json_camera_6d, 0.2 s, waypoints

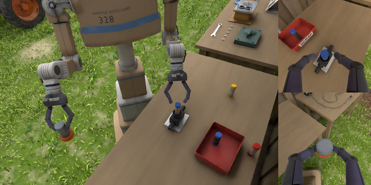R -326 145 766, 13 98 16, -99 12 4, 33, tips 0 -26 145, 0 24 146. L 188 38 888, 7 98 16, -99 5 10, 50, tips 0 34 146, 0 -33 146. Base. Camera 1711, -11 -66 -74
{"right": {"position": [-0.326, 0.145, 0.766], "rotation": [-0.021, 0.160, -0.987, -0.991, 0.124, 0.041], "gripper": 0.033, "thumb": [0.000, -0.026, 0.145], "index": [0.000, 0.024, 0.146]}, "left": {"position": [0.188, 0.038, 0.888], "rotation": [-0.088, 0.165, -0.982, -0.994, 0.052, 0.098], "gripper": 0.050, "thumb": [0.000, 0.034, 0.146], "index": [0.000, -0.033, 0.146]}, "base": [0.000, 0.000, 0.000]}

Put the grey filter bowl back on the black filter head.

{"right": {"position": [-0.326, 0.145, 0.766], "rotation": [-0.020, 0.159, -0.987, -0.992, 0.123, 0.040], "gripper": 0.019, "thumb": [0.000, 0.001, 0.134], "index": [0.000, -0.013, 0.128]}, "left": {"position": [0.186, 0.017, 0.877], "rotation": [-0.088, 0.167, -0.982, -0.994, 0.052, 0.098], "gripper": 0.050, "thumb": [0.000, 0.034, 0.146], "index": [0.000, -0.033, 0.146]}, "base": [0.000, 0.000, -0.001]}
